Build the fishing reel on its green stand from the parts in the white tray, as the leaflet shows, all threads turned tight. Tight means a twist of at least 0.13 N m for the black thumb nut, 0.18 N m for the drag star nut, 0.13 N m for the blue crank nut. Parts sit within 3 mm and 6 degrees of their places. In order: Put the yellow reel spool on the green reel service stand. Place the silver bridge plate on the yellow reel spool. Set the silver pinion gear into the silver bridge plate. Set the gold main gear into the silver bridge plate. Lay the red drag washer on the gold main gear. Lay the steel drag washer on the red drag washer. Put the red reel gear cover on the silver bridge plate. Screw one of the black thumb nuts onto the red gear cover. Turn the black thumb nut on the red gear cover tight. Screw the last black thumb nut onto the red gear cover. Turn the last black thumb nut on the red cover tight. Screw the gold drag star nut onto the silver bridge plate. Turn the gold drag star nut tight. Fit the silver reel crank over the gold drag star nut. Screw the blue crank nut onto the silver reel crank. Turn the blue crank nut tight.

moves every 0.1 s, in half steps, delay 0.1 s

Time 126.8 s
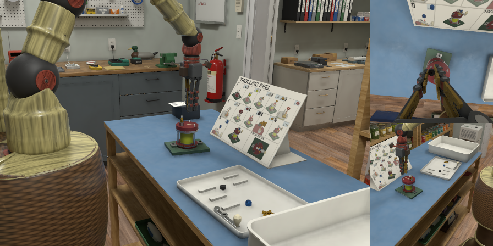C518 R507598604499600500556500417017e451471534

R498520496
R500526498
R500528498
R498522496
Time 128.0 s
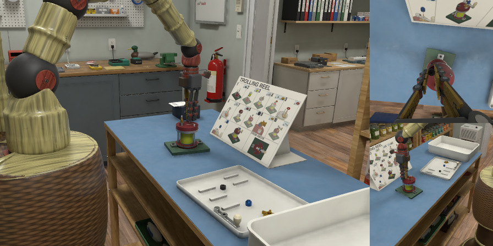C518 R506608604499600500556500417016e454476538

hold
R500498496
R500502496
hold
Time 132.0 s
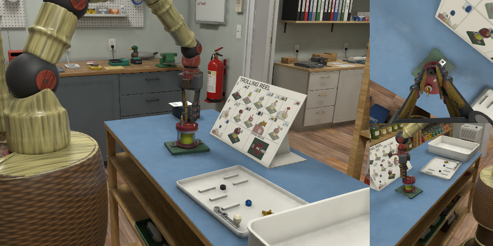C518 R507609604500600500590500456026e454476537

hold
hold
R500496498500454500500
R500496498500410500500
R500496498500394500500
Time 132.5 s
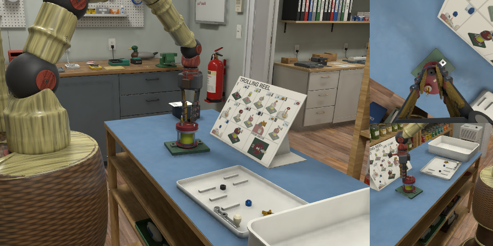C518 R506609604500600500595500468026e454476538

R500496496500392500500
R500496496500390500500
R498496496502390500500
R498496496502392500500
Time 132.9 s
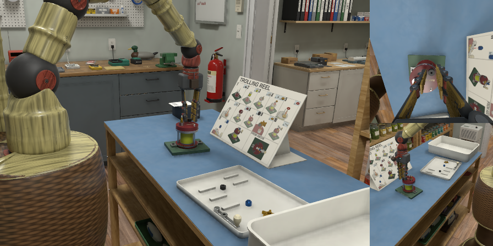C518 R507609604500600499588501547026e454477538

R500496496500392500500
R500496498500392500500
R500498498500392500500
R500498496500390500500
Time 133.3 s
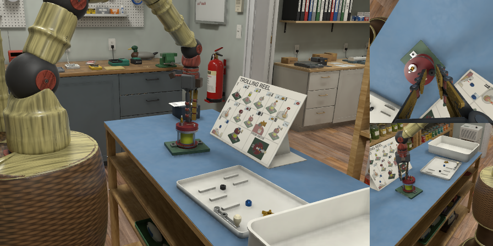C518 R507609604499600500526500596026e454476538

R500496496500390500500
R500496496502392500500
R498496498502392500500
R498496498500392498500
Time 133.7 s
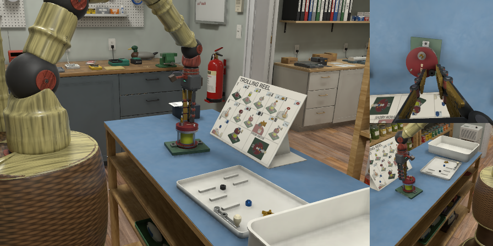C518 R507609604499600500447500585026e454477538

R500496498500392498500
R500496498500392500500
R500496496500392500500
R500496496500390500500
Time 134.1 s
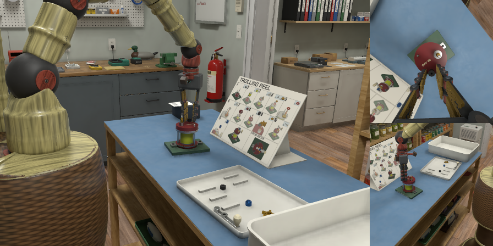C518 R507609604500600500402500520026e454477538

R498496498502390500500
R498496498502392500500
R498496498500392498500
R500496498500392498500
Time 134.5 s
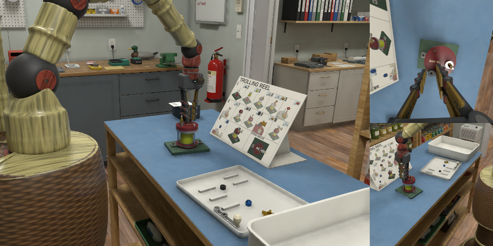C518 R507609604499600500418500442026e454477538

R500496498500392500500
R500498496500392500500
R498498496502398500483
R498496496502432500500
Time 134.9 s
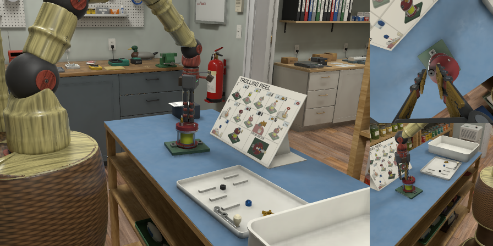C518 R507609604500600500486500401026e454477538

R498494498500472500500
R498496498500492500500
hold
hold
